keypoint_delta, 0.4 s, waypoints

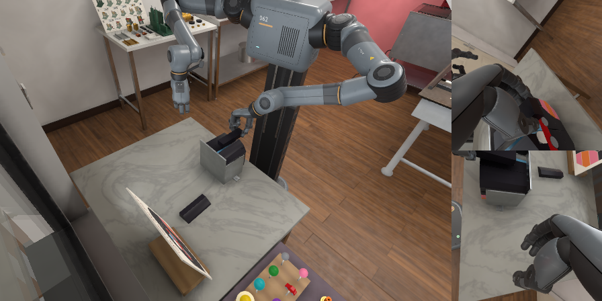R -140 638 942, -7 87 49, 8 50 -86, 37, tips 17 20 123, 26 74 124, 6 73 124, -13 40 66. L 97 689 841, -16 97 -15, 68 0 -74, 27, tips 16 -24 123, 25 -68 124, 6 -68 125, -14 -43 56. Base. Camera 854, 4 69 72, 100 -6 0

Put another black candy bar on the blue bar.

R500500500500498503501502495t500500500i500500500m500499500r500500499 L510513497481499506501498485t503471490i499514496m500517493r500500500 B500500500
